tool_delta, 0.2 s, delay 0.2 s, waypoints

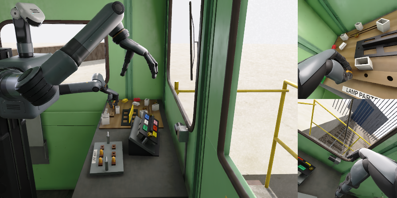R -37 210 947, 0 100 0, 100 0 -6, 96, tips 17 -13 122, 29 106 123, 6 107 125, -18 107 121. L -240 595 1657, 0 100 0, -77 0 -64, 5, tips 17 -35 124, 24 -56 124, 6 -57 125, -13 -40 66. Base. Camera 639, 0 31 95, 100 -1 0

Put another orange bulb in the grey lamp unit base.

R501499500 L500500496499501500495t500492498i500503499m500505498r500500496 B500500500
